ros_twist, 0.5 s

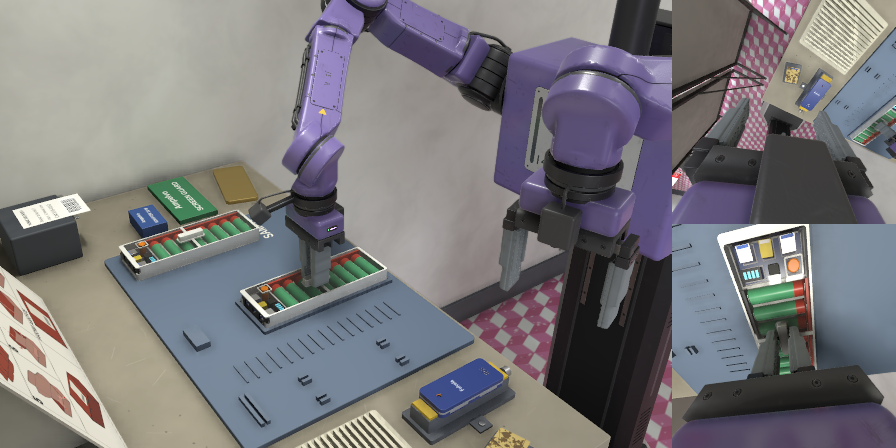R 512 -185 847, 0 0 -100, -4 -100 0, 18. L 522 256 1068, 0 0 -100, 27 -96 0, 94. Base. Camera 1071 598 1505, -52 -68 -51, -79 61 0

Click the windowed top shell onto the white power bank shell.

right_twist: {linear: {x: -0.003, y: 0.000, z: 0.054}, angular: {x: 0.00, y: 0.00, z: 0.00}}
right_gripper: {position: 0.017}
left_twist: {linear: {x: 0.000, y: 0.000, z: 0.000}, angular: {x: 0.00, y: 0.00, z: 0.00}}
left_gripper: {position: 0.094}
cmd_vel: {linear: {x: 0.000, y: 0.000}, angular: {z: 0.000}}
